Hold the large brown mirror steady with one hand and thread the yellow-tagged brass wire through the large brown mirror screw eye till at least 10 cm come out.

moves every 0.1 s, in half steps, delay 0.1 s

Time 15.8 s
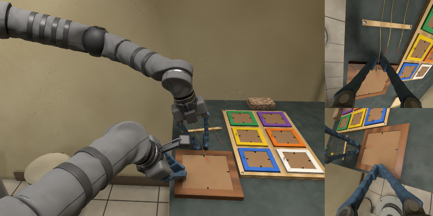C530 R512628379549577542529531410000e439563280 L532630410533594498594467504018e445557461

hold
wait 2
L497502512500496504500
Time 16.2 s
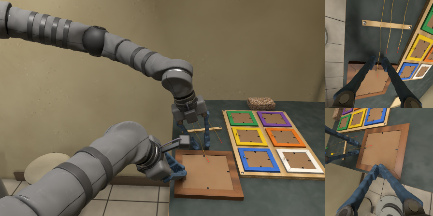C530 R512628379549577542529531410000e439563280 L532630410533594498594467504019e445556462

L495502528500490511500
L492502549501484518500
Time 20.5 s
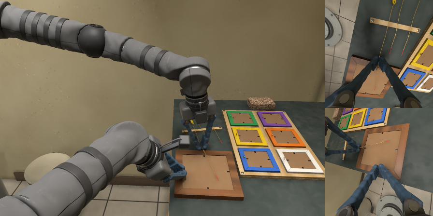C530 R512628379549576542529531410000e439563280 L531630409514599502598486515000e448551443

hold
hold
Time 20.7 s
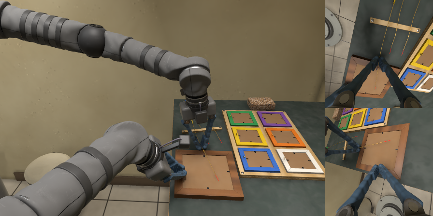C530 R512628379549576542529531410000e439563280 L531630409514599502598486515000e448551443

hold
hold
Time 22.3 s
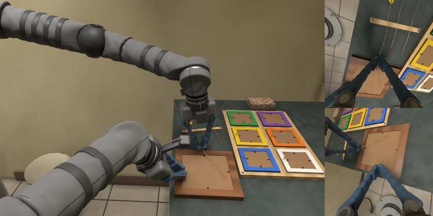C530 R512628379549576542529531410000e439563280 L531630409514599502598486515000e448551443

hold
hold
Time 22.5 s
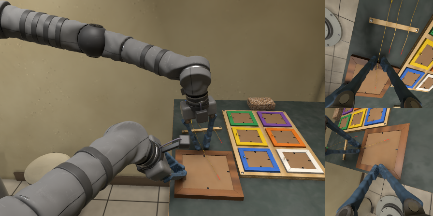C530 R512628379549576542529531410000e439563280 L531629409514599502598486515018e448551443

hold
R500500500 L498494499
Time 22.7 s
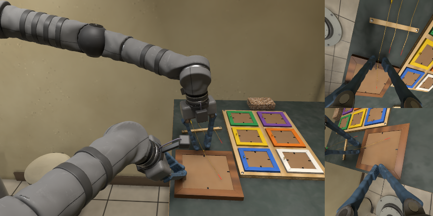C530 R512628379549576542529531410000e439563280 L531629409514599502598486515019e448551443

R500486500 L496476500
R494462498 L493446506
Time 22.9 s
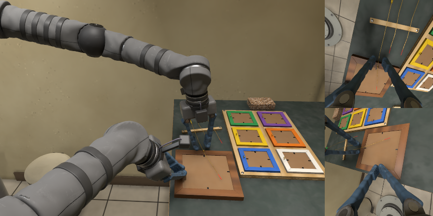C530 R512628379548577542529531410000e439563280 L531629409514599502598486515020e448551443

R488432493500500500540 L486416513500502500540
R477418484500500500540 L479400524500500500540e504456578
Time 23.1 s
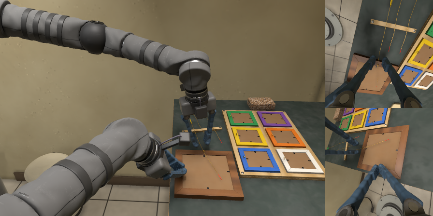C530 R512626379548577542529531410000e439562280 L530626409514599502598486515020e448549446

R463416474500500500540 L473396534500500500540
R453422467500500500540 L472406536500500500540
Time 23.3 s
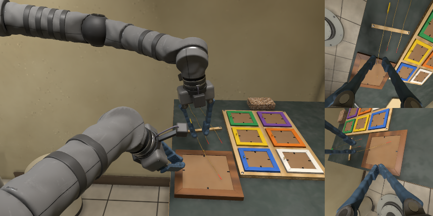C530 R510617377549577542529531410009e439558277 L528615411514599502598485514022e448545453

R449422466500500500540 L476422531499500502540
R454432470500498500540 L482448521499500502540
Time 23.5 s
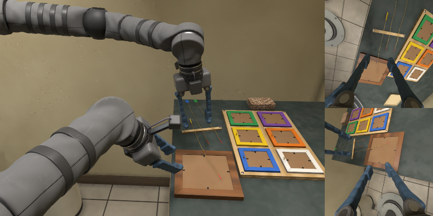C530 R507612375549576542529531410040e437555273 L527609414515599502598485514057e448541460

R464446476499498502540 L491474511501500503540
R477466484499498502540 L497490503501500503540
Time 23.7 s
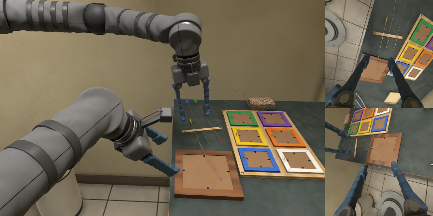C530 R502605371549576542529531410087e435551269 L525603416515599502598485514060e448538464

R488484493499500502529 L500498500501500503540
R495494496500500500500 L500500500499500502538
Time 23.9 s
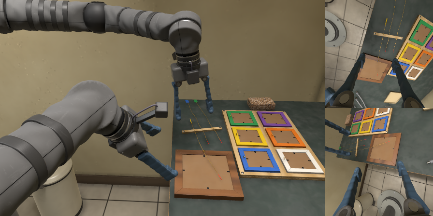C530 R500602370548577542530531410123e434549267 L524602416514599502598486514099e448538464

hold
hold
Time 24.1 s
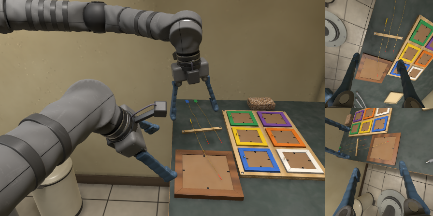C530 R500602370548577542529531410124e434549266 L524602416514599502598486514120e448537464

hold
hold
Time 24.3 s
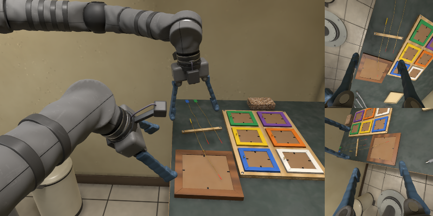C530 R500602370548576542530531410124e434549266 L524602416514599502598486514124e448537464

hold
hold
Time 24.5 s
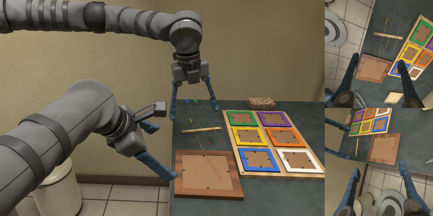C530 R500602370548577542530531410124e434549266 L524602416514599502598486514124e448537464

hold
hold
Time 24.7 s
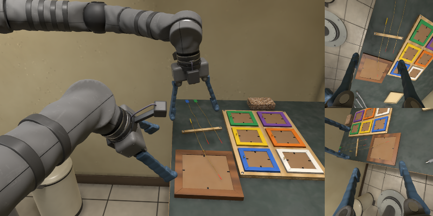C530 R500602370548577542530531410124e434549266 L524602416514599502598486514124e448537464

hold
hold
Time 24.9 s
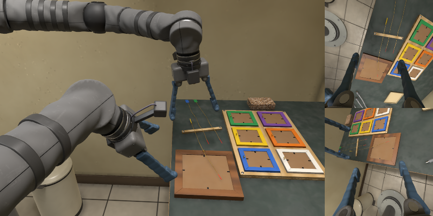C530 R500602370548577542530531410124e434549266 L524602416514599502598486514124e448537464

done
